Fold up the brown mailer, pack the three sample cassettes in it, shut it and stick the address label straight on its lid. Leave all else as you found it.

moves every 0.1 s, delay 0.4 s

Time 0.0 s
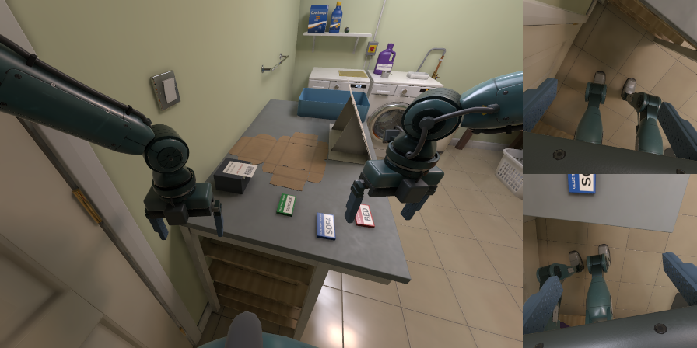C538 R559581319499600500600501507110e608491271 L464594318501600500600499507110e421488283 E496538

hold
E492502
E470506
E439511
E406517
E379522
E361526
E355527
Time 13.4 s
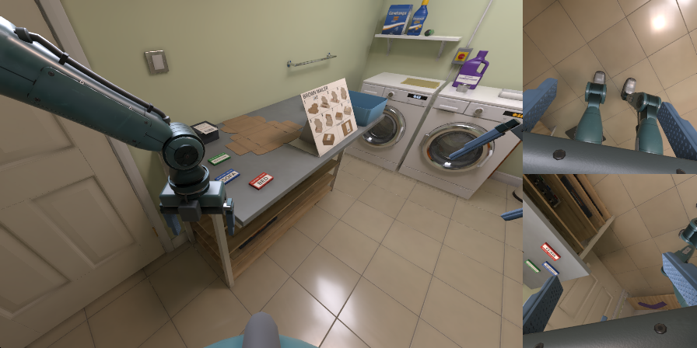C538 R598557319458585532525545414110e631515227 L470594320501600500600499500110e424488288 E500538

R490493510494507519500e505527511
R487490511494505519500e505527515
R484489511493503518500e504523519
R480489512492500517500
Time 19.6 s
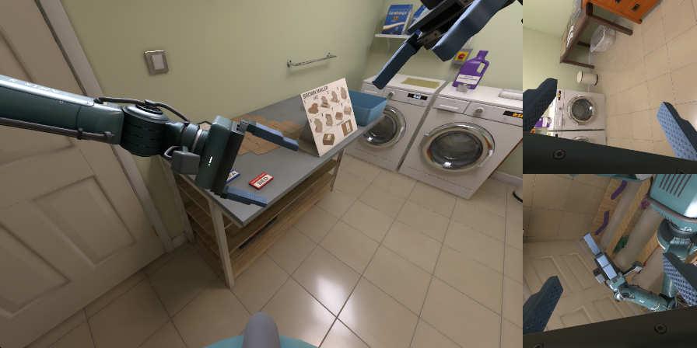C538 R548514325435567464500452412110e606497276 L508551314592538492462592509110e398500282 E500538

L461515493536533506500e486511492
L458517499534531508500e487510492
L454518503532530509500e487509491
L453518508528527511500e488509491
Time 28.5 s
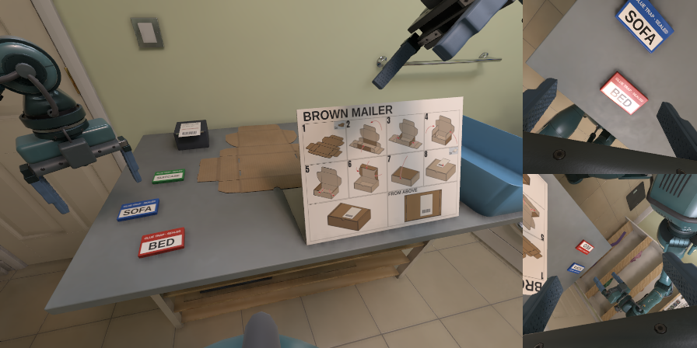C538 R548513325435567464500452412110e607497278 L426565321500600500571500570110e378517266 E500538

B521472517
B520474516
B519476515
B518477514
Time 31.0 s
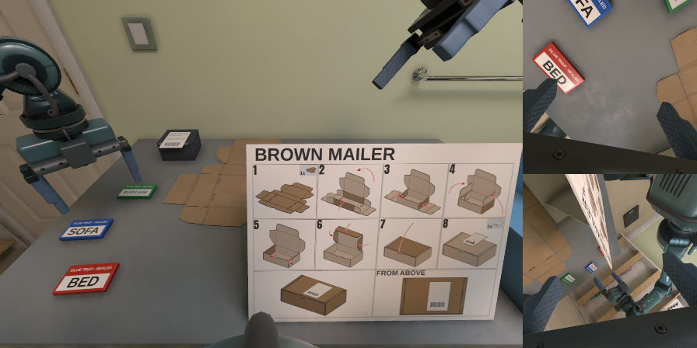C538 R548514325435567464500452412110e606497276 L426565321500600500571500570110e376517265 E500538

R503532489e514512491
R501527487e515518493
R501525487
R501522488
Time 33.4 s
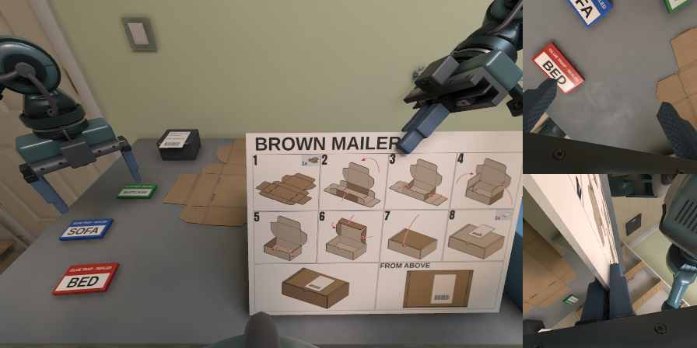C538 R551535315437568463500452412003e620508268 L426565321500600500571500570110e377516265 E500538

R502498514500508500500 L506506519502507501460
R503497528499516501500e498497501 L513512539505513502460
R505497534499518501500 L516515546506515502460
R505496532500518500500 L515514545506516502460
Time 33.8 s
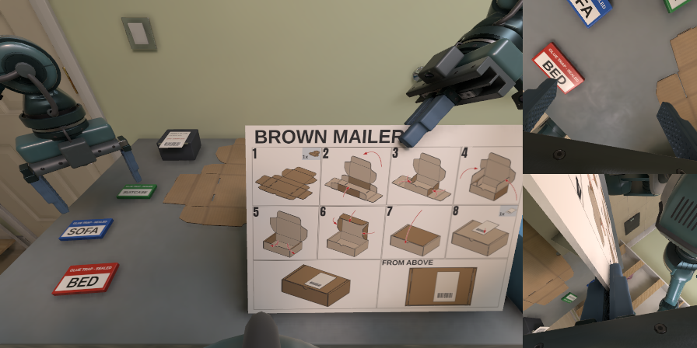C538 R551535315436567463500452412003e619508269 L426565321500600500571500570110e377516265 E500538

R505496532500519500500 L514514545507516502460e522499528
R507498532500518500500e500504504 L515514545507515502460e523500526
R510498533500518500500 L515513546506516502460
R512498534500518501500 L516513546506516502460
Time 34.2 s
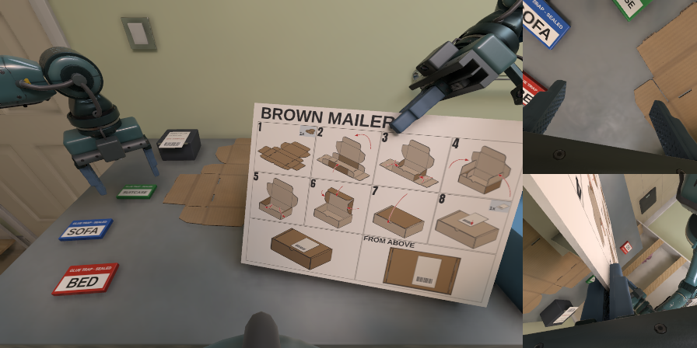C538 R553533328428567481477452415003e619507269 L432571340498600508585498553083e385515278 E500538

R513499533499518501500 L516514545507516502460
R515499533499518501500 L516513545507516502460
R516499533500518500500 L515513545507515502462
R517499533500518500500 L516513545507515502500
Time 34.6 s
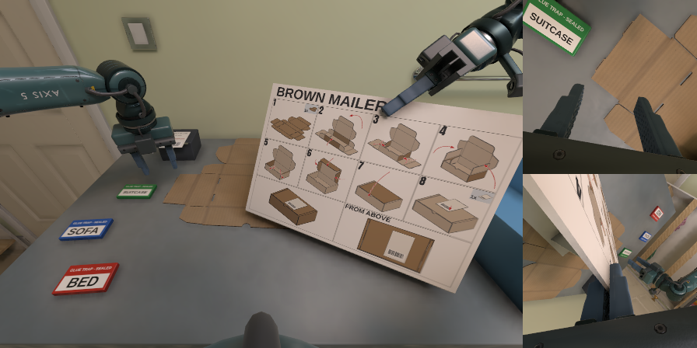C538 R558533343426567502455452425003e618508271 L439577360498598517595497532047e396517290 E500538

R517499533500518500500 L516513546507516502500
R519500532500519500500 L515512543506515502500
R523500531500518501500 L509508526504509502500
R527500530501518501500 L503502509
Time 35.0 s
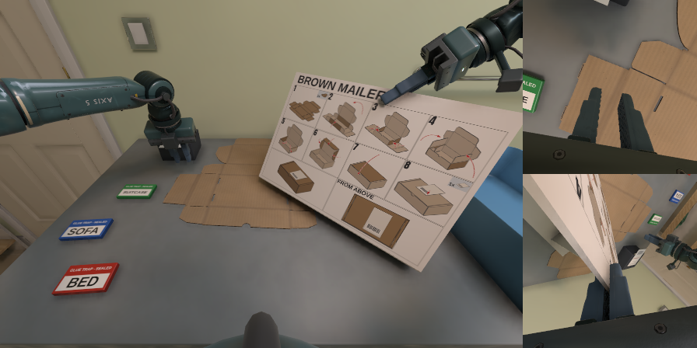C538 R565533358429567522435451441003e616508273 L446583379500596527600498508011e408523300 E500538

R529500528501518500500e498503505
R531501526500518500500e499507506
R533502526500518501500 L500500500
R535502526500518501500
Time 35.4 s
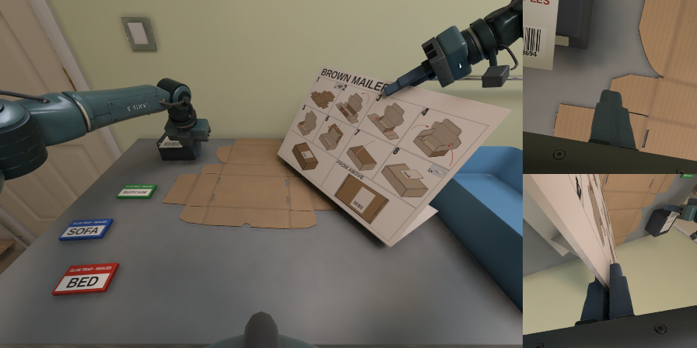C538 R575533372438567541421451462003e614508276 L450587391502595532600500494000e418528306 E500538

R532504521500516500500
R527507516501514500500
R521510510501510500500e504509501
R513512504500506501500
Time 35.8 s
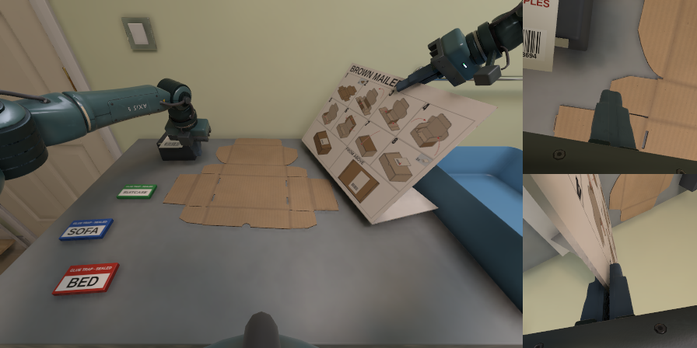C538 R590535384452567557414451486003e613510279 L450587391502595532600500494000e418528306 E500538

R507513501
R502510500
R500505499
hold
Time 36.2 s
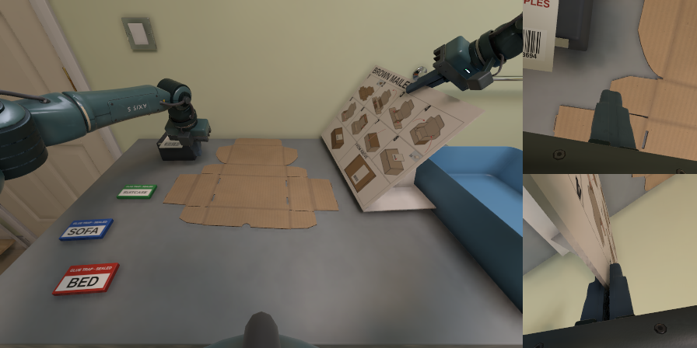C538 R600539389463567564413451500003e614513280 L450587391502595532600500494000e418528306 E500538

hold
hold
R500499500500500500500
hold
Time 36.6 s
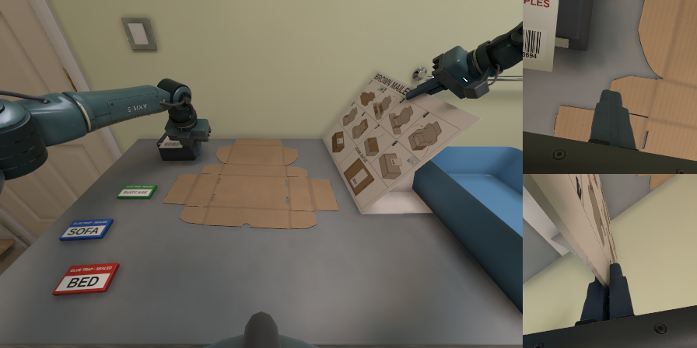C538 R600542389462567564413451500003e614514280 L450587391502595532600500494000e418528306 E500538

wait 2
R500500500500500500540
R500500500500500500540
R500500500500500500540
R500500500500500500540
R500500500500500500540
R500500500500500500539
hold
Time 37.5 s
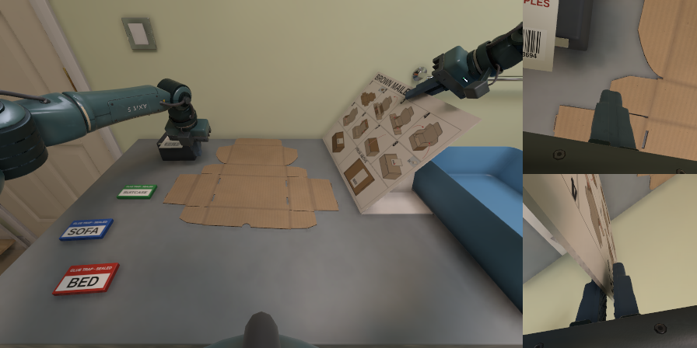C538 R600542389462567564413451500018e614514280 L450587391502595532600500494000e418528306 E500538

hold
hold
hold
hold
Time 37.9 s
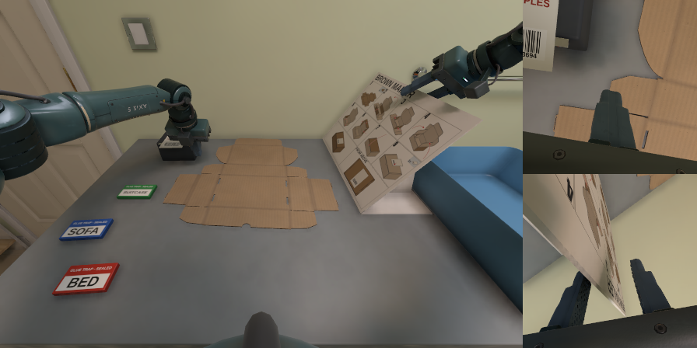C538 R600542389462567564413451500054e614514280 L450587391502595532600500494000e418528306 E500538

hold
R502496500
R507487500501500499500
R511479500
R511476500500501500500
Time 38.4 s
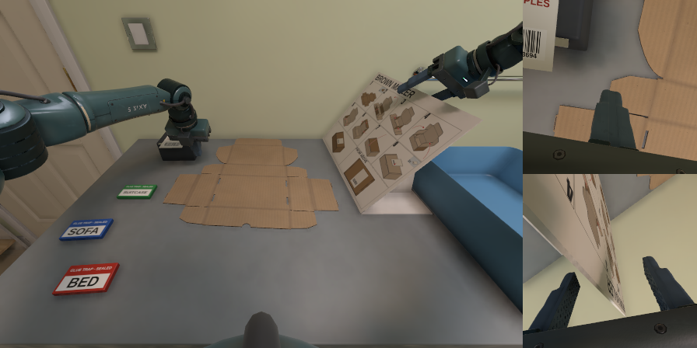C538 R600542389462567564413451500070e614514280 L450587391502595532600500494000e418528306 E500538

R503478500499505503500
R489483500497513507500
R477488499495519510500
R471489498495522512500e502487489
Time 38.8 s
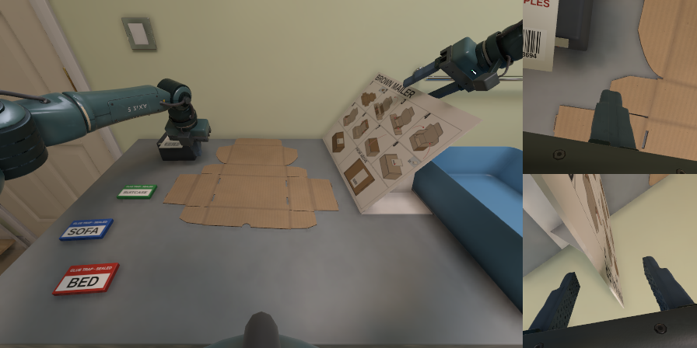C538 R604535389463567564413451500070e612512281 L450587391502595532600500494000e418528306 E500538

R470490498495523512500e500489492
R469490498495523513500e497490495
R468490498495523513500e492488499
R468490498495523513500e488486502
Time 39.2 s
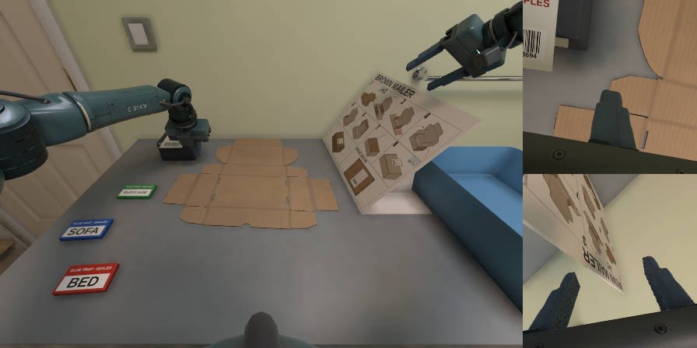C538 R598528389469567568421442521070e612507278 L450587391502595532600500494000e418528306 E500538

R470490498495523513500e486486504
R470490497494524513500e481484506
R474492497495520511500e482486506
R485496499498510506500
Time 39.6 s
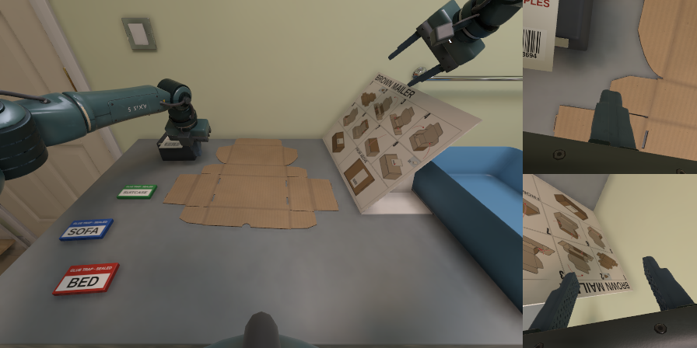C538 R583523388480567572446431549070e609501277 L450587391502595532600500494000e418528306 E500538

hold
R501500500500501501500
hold
hold
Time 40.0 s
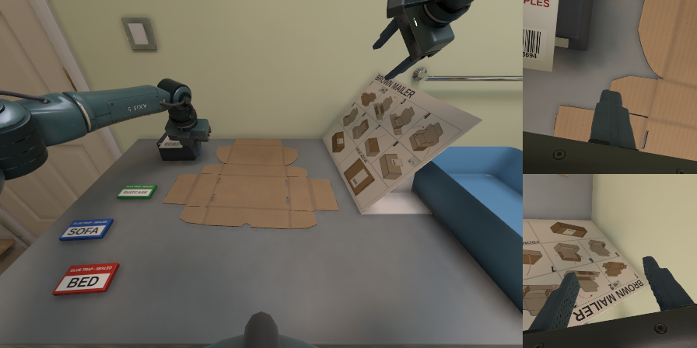C538 R571520387490570571476429566070e603496279 L450587391502595532600500494000e418528306 E500538

R497507500500489492460
R494514500500479483460
R494517500500477481460
R494516500500477481460
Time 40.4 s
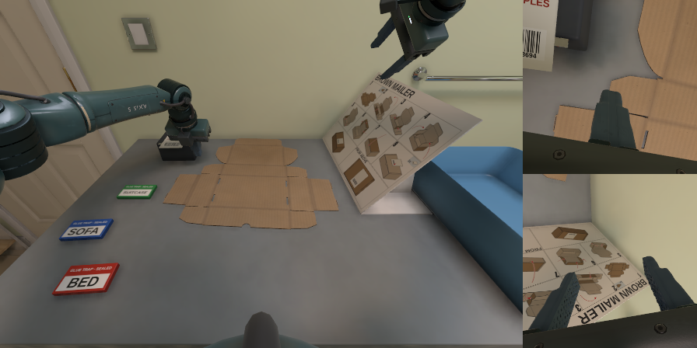C538 R571520387491570571478429567070e603496279 L450587391502595532600500494000e418528306 E500538

R494516500500477481460
R493516499500476481460
R493516499500476481466
R494515499500477481500
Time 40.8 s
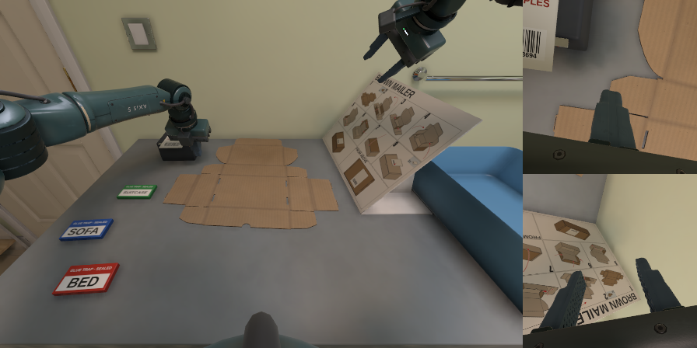C538 R569525387487572568444438555047e603499281 L450587391502595532600500494000e418528306 E500538

R494516500500477481500
R494516500500477481500
R495516499500477481500
R494515499500476481500
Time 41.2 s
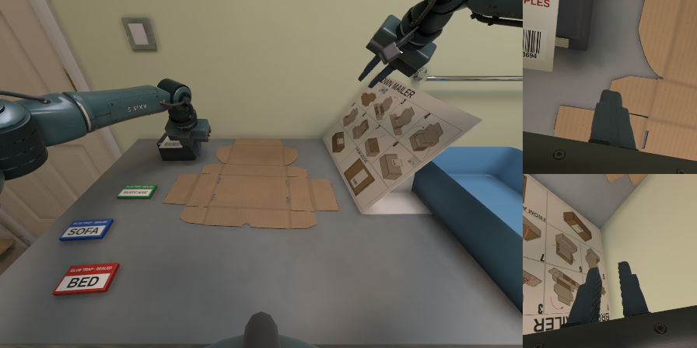C538 R566533387485576563413459528011e603502284 L450587391502595532600500494000e418528306 E500538

R494516500500476482500
R495516500500477482500e495502505
R495515499500477482500e495501505
R494515499500476482500e496503505
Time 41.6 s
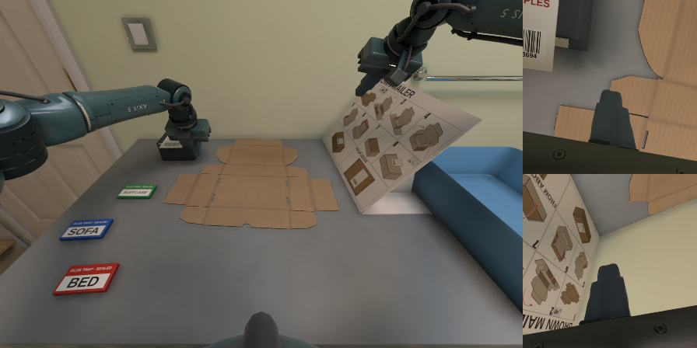C538 R563540386487580559401488494000e602505287 L450587391502595532600500494000e418528306 E500538

R494516500500475483500e496505506
R494516500500475484500
R495515500500475484500
R495515500500475484500
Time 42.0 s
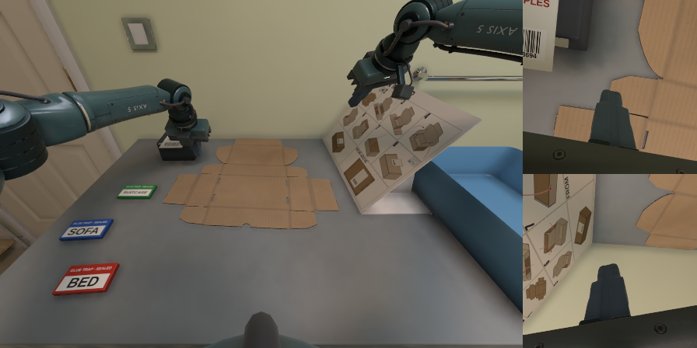C538 R561547386489583555410515459000e600506289 L450587391502595532600500494000e418528306 E500538

R494516500500474484500
R494515499500474485500
R494515499500475485500
R494516500500474485500
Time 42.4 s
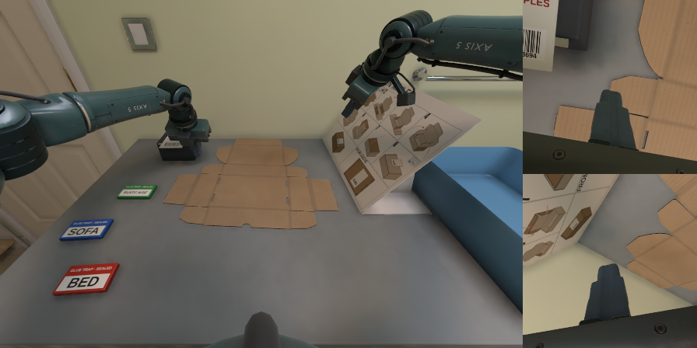C538 R558554386490585551438535430000e598509292 L450587391502595532600500494000e418528306 E500538

R494516500499473486500
R495515499499474487500
R494515499499473486500
R494515500498473486500e492505506
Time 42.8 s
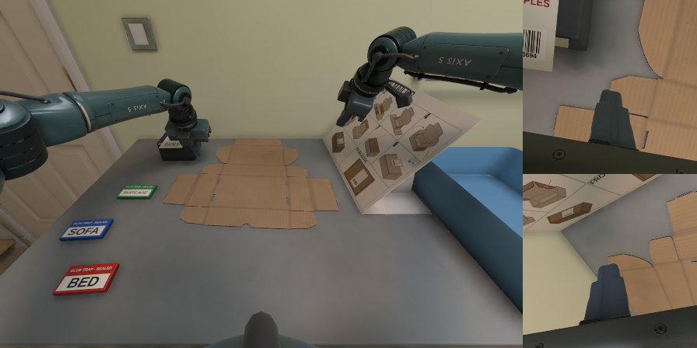C538 R556561386492587548480546413000e597512295 L450587391502595532600500494000e418528306 E500538

R494516500498473487500e491503506
R494516499498473487500e493506506
R494515499498473487500e493508506
R495515499498473487500
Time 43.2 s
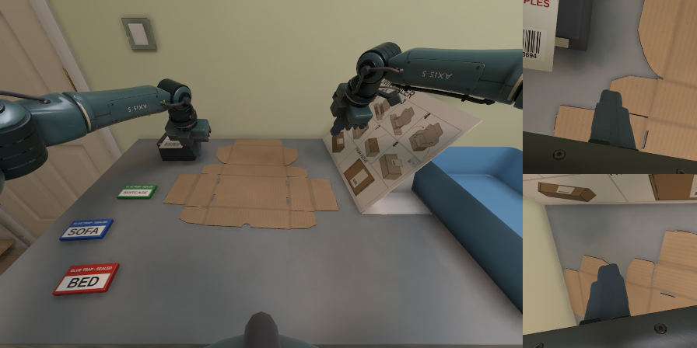C538 R553568386492590543526544414000e594515297 L450587391502595532600500494000e418528306 E500538

R495515500499473487500
R494515500499473487500
R495515500498474487500
R495515500498473486500
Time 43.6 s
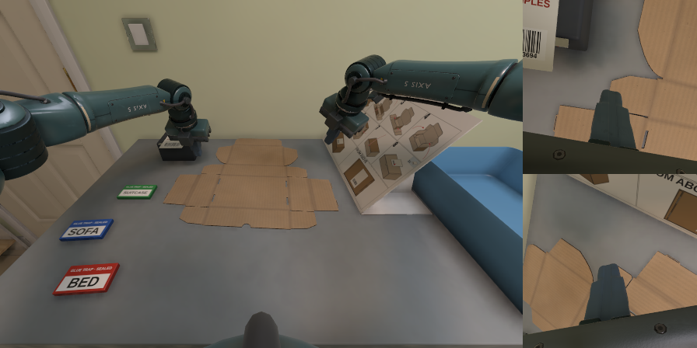C538 R550575385493592537567532433000e591518300 L450587391502595532600500494000e418528306 E500538

R495515500498473486500
R495514499499475488500
R498509500499485493500
hold
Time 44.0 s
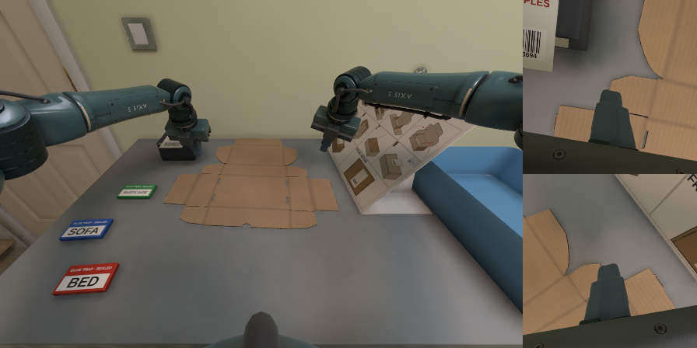C538 R548582385498594534593515466000e587521303 L450587391502595532600500494000e418528306 E500538

hold
hold
R493518500501500500500 L494518499
R487535500 L490534499501501499500
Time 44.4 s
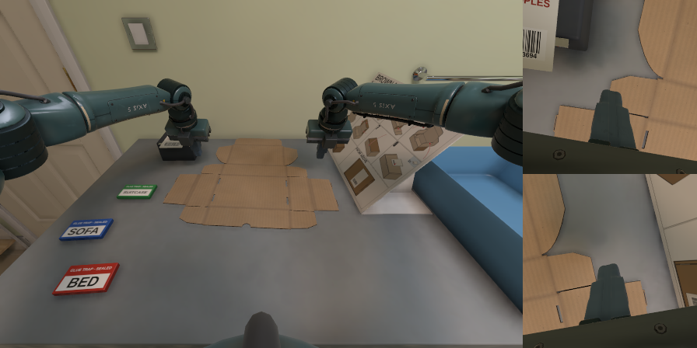C538 R547586385502595532600500495000e584523304 L450587391502595532600500494000e418528306 E500538

R488535500 L491533500
R495524500e494507503 L496521500500500500500
R499518499e496504502 L499515499
R500514500e499506501 L500514500
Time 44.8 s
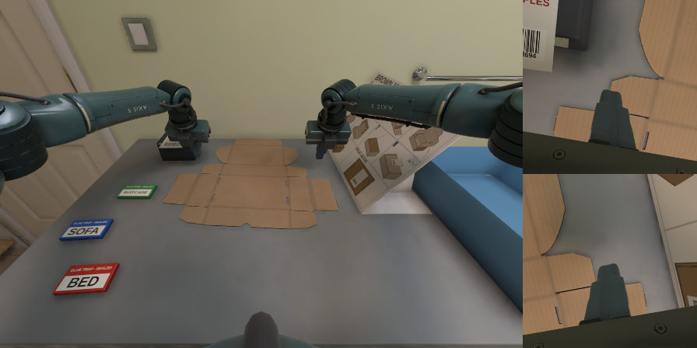C538 R544592385502595533600500495000e582527306 L448592391502595532600500494000e415532306 E500538

R500509501 L500509500
L500506500
hold
hold
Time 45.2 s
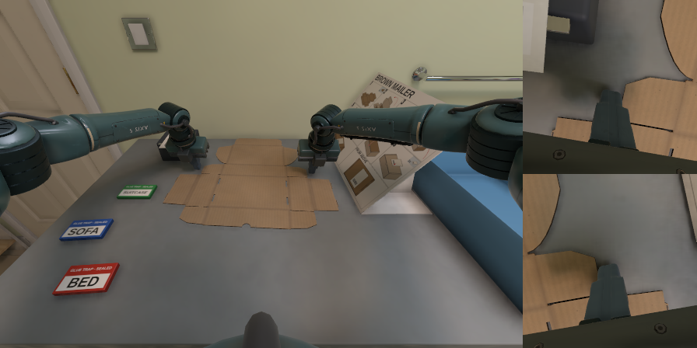C538 R542603385502594533600500495000e581530307 L447602391502594533600500494000e415536306 E500538

R499503495 L500503494
R499501489 L499501487
R500501480 L500500477
R501500474 L500500470499499500500
R502500472 L501500467
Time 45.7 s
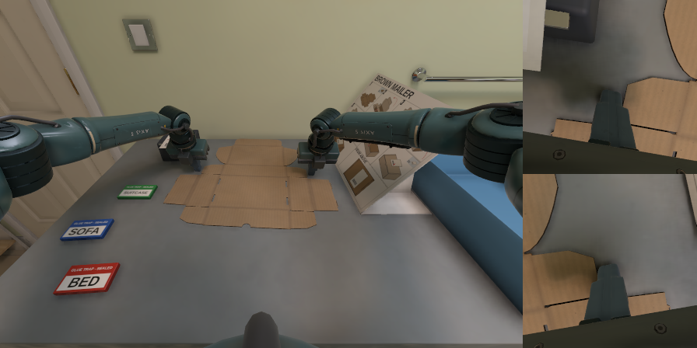C538 R542603385502594533600500495000e581530307 L447602391502594534600500494000e414535306 E500538

R502501471500499500500 L501500467499499500500
R502501470 L501500467499498500500
R503501470499499500500 L501500467
R502501470499499500500 L502500467e484493487
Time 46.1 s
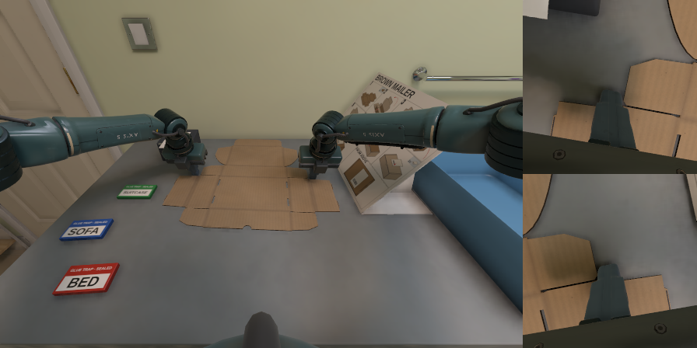C538 R542602376502594533600500495000e588526303 L447601381502594534600500495000e405531300 E500538

R502501470499499500500 L502500467499499500500e486491487
R502501471500498500500 L501501467
R502502470 L501501467500499500500
R502502470499499500500e511494491 L502500467
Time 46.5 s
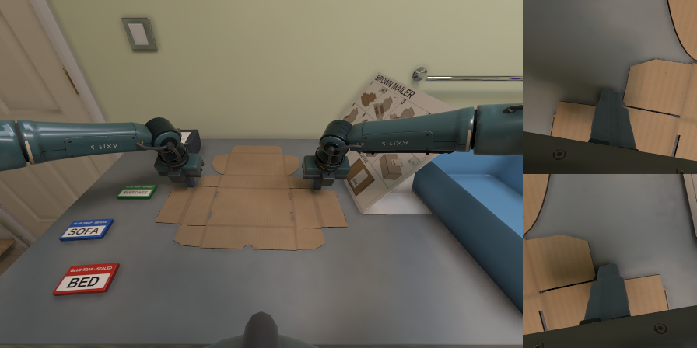C538 R543602363501594533600500496000e596522298 L447601366501594534600500496000e396528294 E500538

R502502471 L502501468499499500500
R502502472499499500500 L501501471499498500500
R502502475 L501501474
R501502479499499500500 L501500478
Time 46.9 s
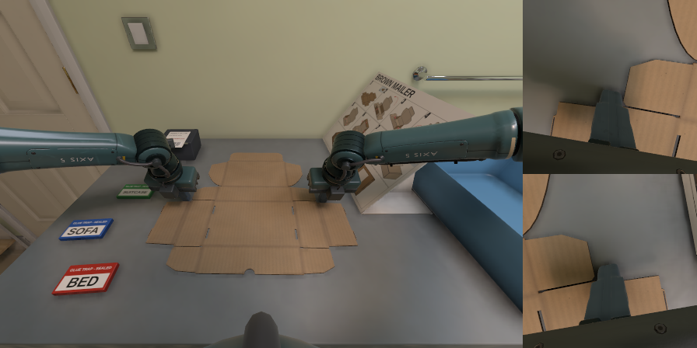C538 R544602350500594534600500499000e602520294 L448601351501594534600500498000e390526288 E500538

R501502483 L501500482
R501502486 L501500485499499500500
R501502487 L500500487
R500502491 L500500492
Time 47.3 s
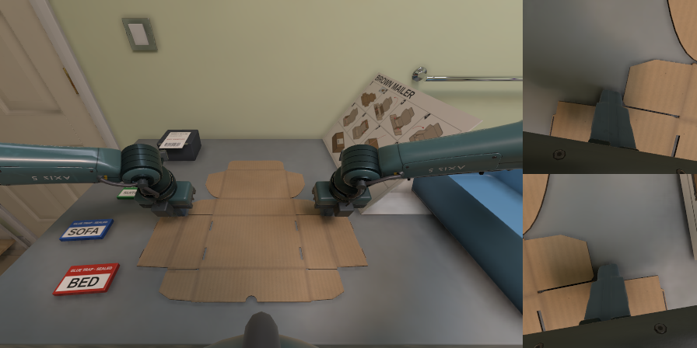C538 R544602339500594534600500500000e606519290 L449601338500594534600500500000e386526284 E500538

hold
R500502500 L501501500
hold
R500499500499500500540 L500498500500500500520
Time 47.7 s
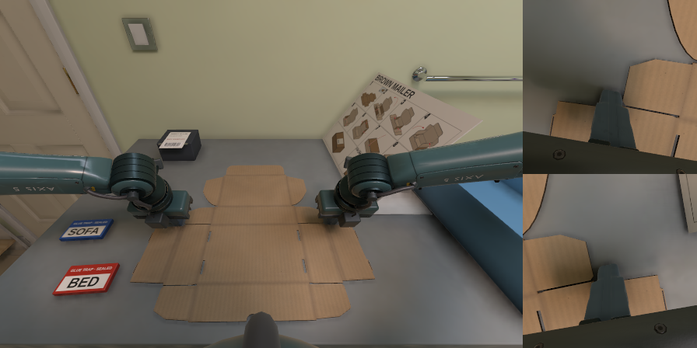C538 R545602333499594534600501500000e608519289 L449601332500594533600500501000e385526282 E500538

R499485500498501501540 L500489501
R496471500496504504540e502486492 L500478504
R491476494492512509540 L499478509499498499500
R487490486487518514540 L497483514497496499500
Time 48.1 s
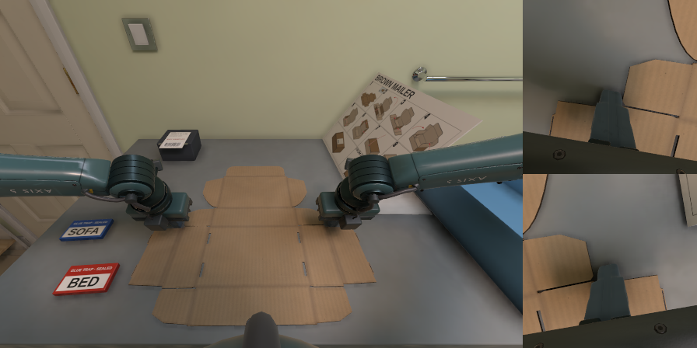C538 R545602333500594533600500500000e608519289 L449602332500595533600500501000e385526282 E500538

R485497482485521516540 L495489520495495499500
R484498482485521516540 L494494523494494499500e511494510
R483497483484521516540 L492496524493493499500
R483497482483522516537 L492496525494492499500
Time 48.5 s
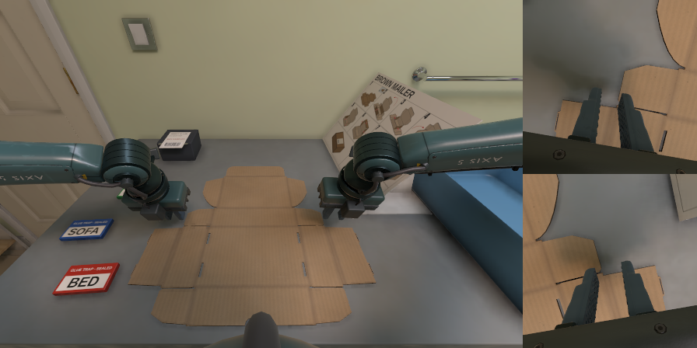C538 R542593330493597524599510487035e610516286 L448593335500595532600499503020e385523282 E500538

R484497482484522515500e507508495 L493496525494493499500
R484497482483521515500e508508494 L493496525494493499500
R484496483482521514500 L492496525494493499500
R484496484482521513500 L492496525494493499500
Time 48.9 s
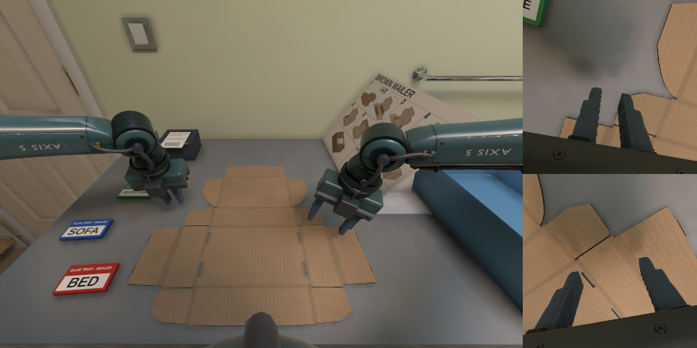C538 R535592322474596506584525452071e613520284 L445590345499598522599498513020e390521287 E500538

R484496484482521512500 L493495525494493499500
R484495484482521512500 L493495525494493499500
R484495484481521513500 L493496525494493499500
R486495486482520512500 L493496523495493499500
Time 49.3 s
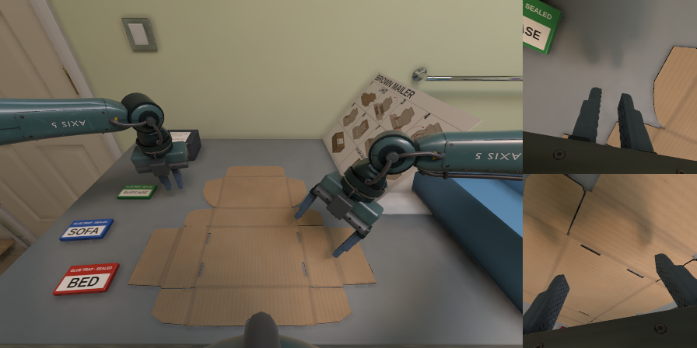C538 R528590315453588493557524421095e617524282 L442589356499599512597498524020e397522293 E500538

R491497492489512507500 L496497514497495500500
hold
R499500499500500500500
R500500500500500500500
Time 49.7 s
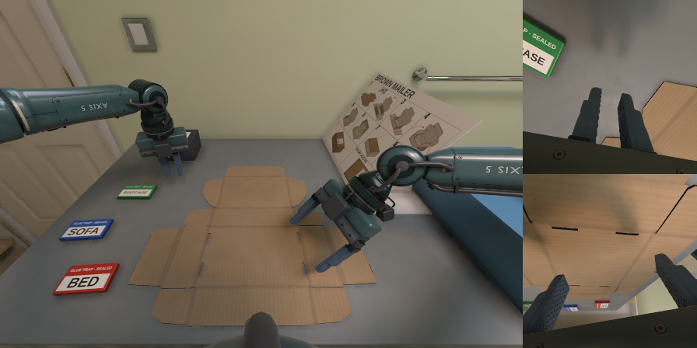C538 R521588308434574488524506403095e621529278 L439586367500600502594499534020e407525300 E500538

B500500499
B499500489
B498499472
B498499457
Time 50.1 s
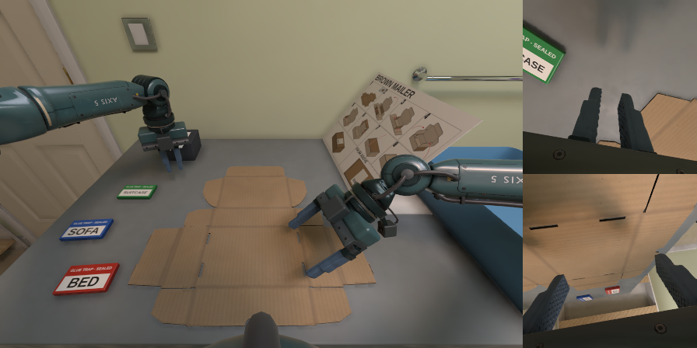C538 R519587306430571488518500402095e621530278 L439586369500600500593500537020e408525301 E500538

B497499452
B497499458
L499500500 B498499473
hold
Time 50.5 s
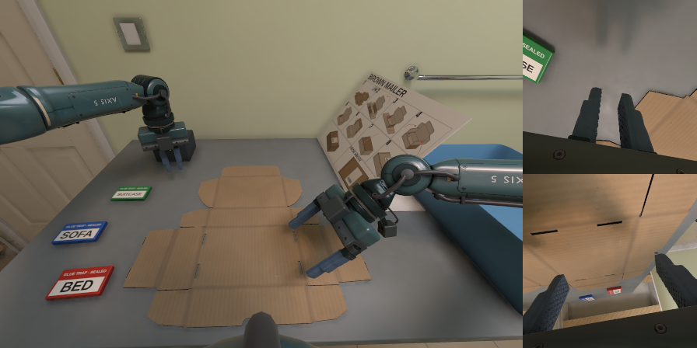C538 R519587306430571488518500402095e622530275 L438586369500600500593499537020e410525302 E500538

hold
hold
hold
hold
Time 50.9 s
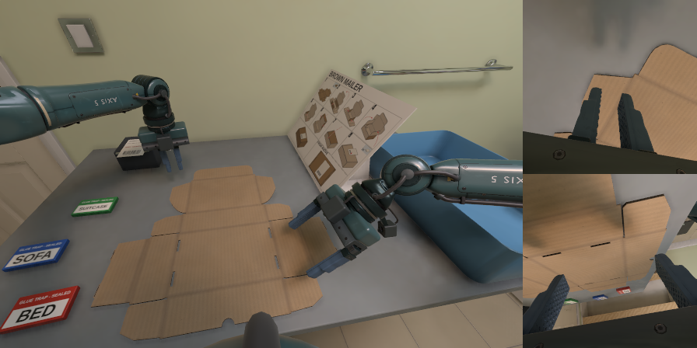C538 R519587307430571488518500402095e621530278 L438586369500600500593500537020e408525301 E500538

R500516499 L497518510500493500500
R499531498500501500500 L494535519500486500500
R499530499 L495535515499489500500
R500521499 L498524507500495500500
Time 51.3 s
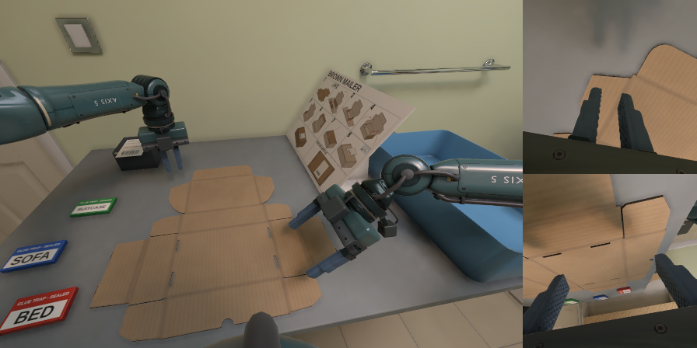C538 R519587306430571488518500402095e621530278 L438586369500600500593500537020e408525301 E500538

R501516499 L499518502
R500515500 L499516500
R500518500 L500510500
R500523500
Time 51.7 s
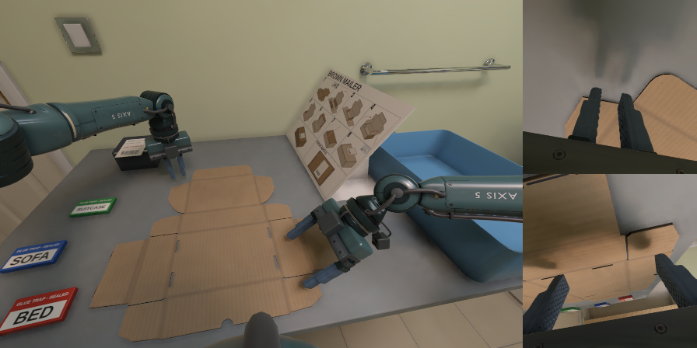C538 R519598306430571488517500401095e620535280 L437598375500600499587500550020e414533305 E500538

R500524500
hold
hold
hold
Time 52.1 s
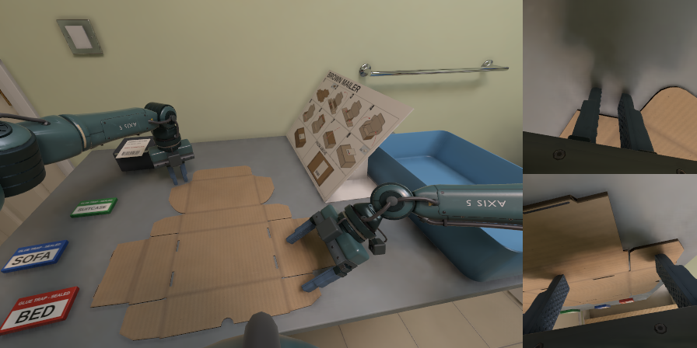C537 R519601307429569488517500401095e620537281 L436603376500600501586499551020e414535306 E500538

L500503500
L500500499
L501500493
L502500490
